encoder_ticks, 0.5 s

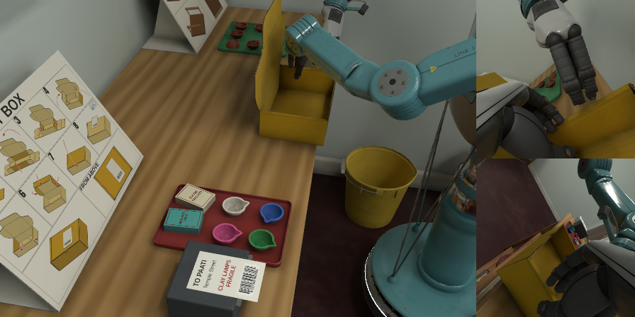R joints 63 52 -73 102 97 -44 -65, 478 -141 95, 30 15 -94, -8 99 13, 23, tips 16 28 124, 21 65 125, 4 67 125. L joints 59 5 -57 66 71 -53 -36, 537 -94 83, 5 -22 -97, -25 94 -22, 31, tips 15 -24 124, 22 -72 127, 5 -68 125. Torso joints 315. Base. Camera 443 1048 700, 17 -75 -64, -98 -22 0
2766,2640,1221,3212,3148,1549,1312,23,16,28,124,21,65,125,4,67,125,2722,2101,1398,2795,2857,1447,1641,31,15,-24,124,22,-72,127,5,-68,125,315,0,0,2048

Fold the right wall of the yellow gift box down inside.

2735,2626,1222,3171,3160,1562,1261,24,16,28,125,21,67,126,4,67,125,2723,2089,1386,2757,2848,1443,1629,28,15,-24,124,21,-63,125,4,-70,125,314,0,0,2048
